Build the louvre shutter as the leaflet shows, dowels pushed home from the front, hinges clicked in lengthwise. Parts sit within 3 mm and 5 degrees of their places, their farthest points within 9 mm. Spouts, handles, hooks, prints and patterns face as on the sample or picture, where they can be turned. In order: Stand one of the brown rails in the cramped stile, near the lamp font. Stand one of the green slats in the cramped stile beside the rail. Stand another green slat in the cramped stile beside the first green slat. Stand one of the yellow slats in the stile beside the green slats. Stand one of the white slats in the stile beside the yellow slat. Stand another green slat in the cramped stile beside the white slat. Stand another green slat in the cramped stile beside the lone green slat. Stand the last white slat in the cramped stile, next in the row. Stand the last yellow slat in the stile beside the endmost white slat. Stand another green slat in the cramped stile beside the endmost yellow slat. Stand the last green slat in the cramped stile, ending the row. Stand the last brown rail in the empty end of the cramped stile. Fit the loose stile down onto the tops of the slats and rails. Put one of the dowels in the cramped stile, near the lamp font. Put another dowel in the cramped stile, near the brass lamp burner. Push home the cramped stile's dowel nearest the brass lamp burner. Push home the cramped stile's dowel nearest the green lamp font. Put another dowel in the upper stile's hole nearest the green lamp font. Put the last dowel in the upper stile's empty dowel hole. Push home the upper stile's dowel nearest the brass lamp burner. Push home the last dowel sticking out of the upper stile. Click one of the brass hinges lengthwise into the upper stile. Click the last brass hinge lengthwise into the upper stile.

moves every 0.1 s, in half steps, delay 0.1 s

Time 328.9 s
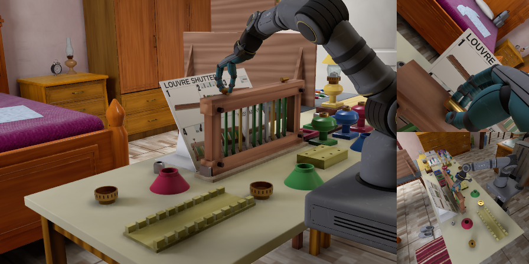C515 R518555586495600503431494573018t513524605i520554606m505554605e562505493

hold
Rm500501500
hold
R500496500
R500484500506496503500
R500472500510492505500t500505499i500496499m500497500
R502474500t500507499i500494499m500495500
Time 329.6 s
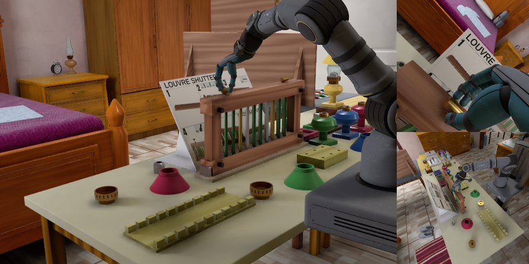C515 R518554586495600503431494572020t513523605i520556606m505555605e562504493

R502484500506496503500i500494500
Rm500495500
Rt499503500i500496500m500495500
R500500502i500495500m500495500
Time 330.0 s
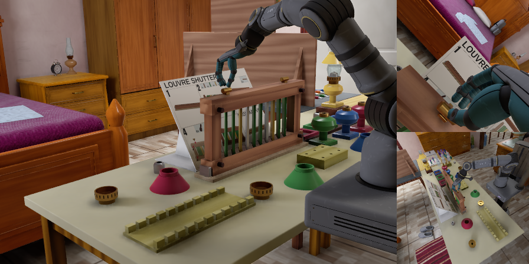C515 R518551586493599508429489570008t513529604i520550605m505550605e564503492

Rt500503500i500495500m500495500
Rt500503500i500495500m500495500
Rt500504500i500496500m500496500
Rm500497500
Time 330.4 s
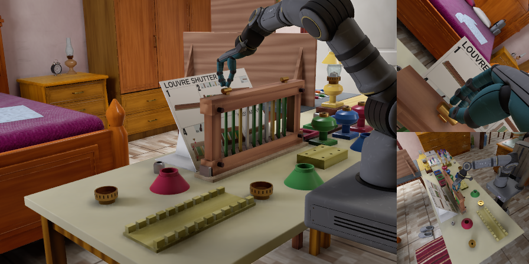C515 R518551586492599508429489570000t513532604i520545606m505545605e564503492

Rt500504501
Rt500502499i499497499m500498499
Rt501507497i499495498m500496498
R502502500t500504498i499497499m500498499
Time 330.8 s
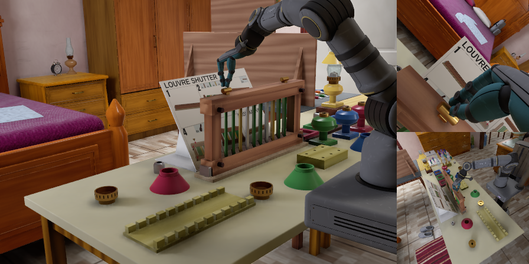C515 R518551586492599508429489570000t513534605i520543606m505543606e564503492

Rt500505499m500498499
hold
R500500502
R500504502t500503499
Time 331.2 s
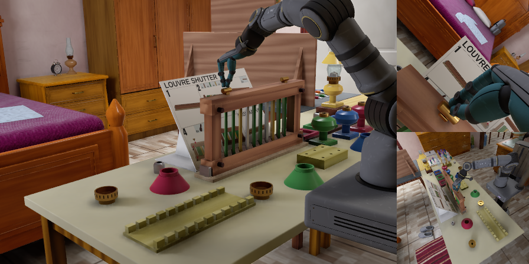C515 R518551586492599508429489570000t513535605i520542605m506542605e564503492

R500506502i500499499
R500506502
Rt501504499i499496499m499496499
Rt501507497i499494498m499495498
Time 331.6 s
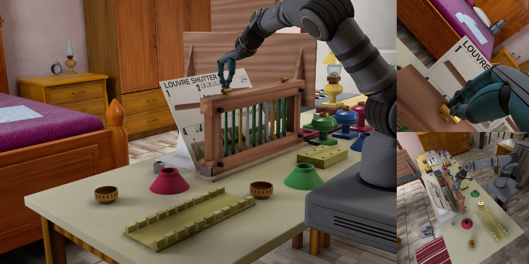C515 R518552586492599508429489570000t513535605i520542605m506542605e564503492

hold
hold
R502508502
R500514502
R500518502i498497499
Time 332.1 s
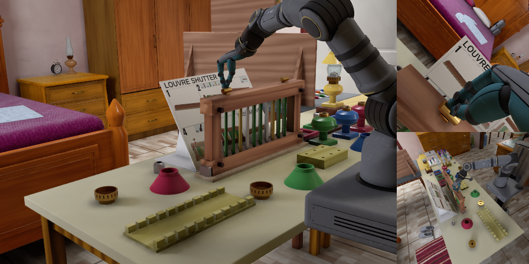C515 R518552586492599508429489570000t513535604i521539605m505541605e564503492

R500524502t501507498
R502528502
R502532502t501508498i498498499m500497499
R502532502
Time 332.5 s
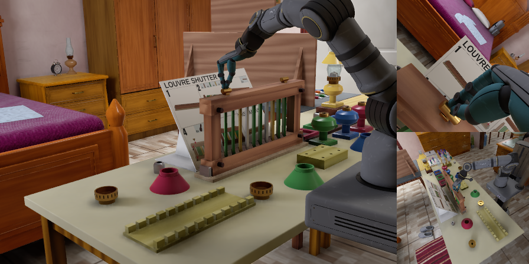C515 R518552586492599509429488570000t513535604i520540605m505542605e564503492

Rt501509497i498496499m499495498
hold
Rt501510496i499495498m499494497
Rt502512495i498494497m499493497
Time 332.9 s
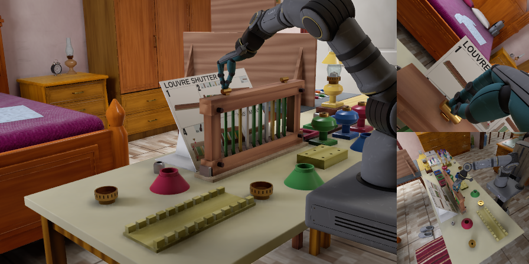C515 R518553586492599509429488570000t512537604i520541605m505543605e564503492

R502528504t501509496i498493497m500492497
R502522504t501505498i499494498m500493499
R502514504
R500508504
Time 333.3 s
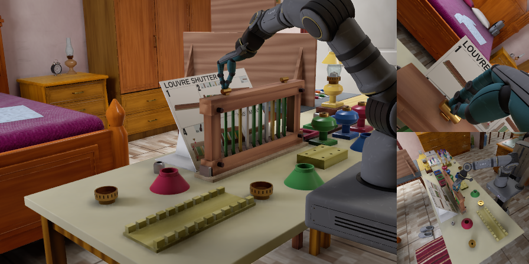C515 R518553586492599509429488570000t513536604i520541605m506543605e564503492

R500502502
R502486502
R504466500i498497499
R513446489t500504499i499500500m499499499
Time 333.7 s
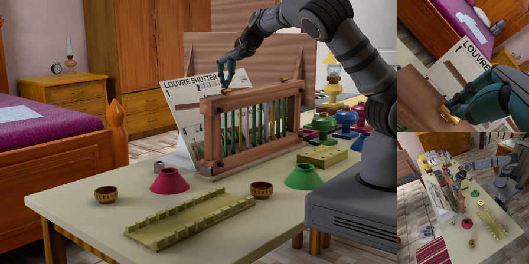C515 R518551587493599508429489570000t513535604i521539605m506540606e564503492

R524434476
R540434458t500498500i501506501m500506500
R551440445t500487501i502515502m500512500
R554452443t500479500i502524501m500522500
